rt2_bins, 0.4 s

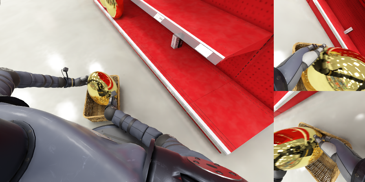R 406 232 175, 24 92 -31, 57 -39 -72, 30, tips 68 88 87, 33 125 113, 6 141 115, -21 132 109, -46 111 96. L 509 352 186, 3 -94 -33, -90 -17 40, 34, tips 70 -86 88, 32 -131 109, 5 -138 116, -22 -124 115, -46 -111 95. Camera 82 -146 889, 52 22 -82, 30 -95 -6

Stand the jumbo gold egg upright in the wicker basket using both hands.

0 121 111 157 128 128 128 171 128 128 128 127 133 124 128 128 128 128 128 128 128 128 128 134 141 157 128 128 128 168 128 128 128 128 128 128 128 128 128 127 120 123 128 128 128
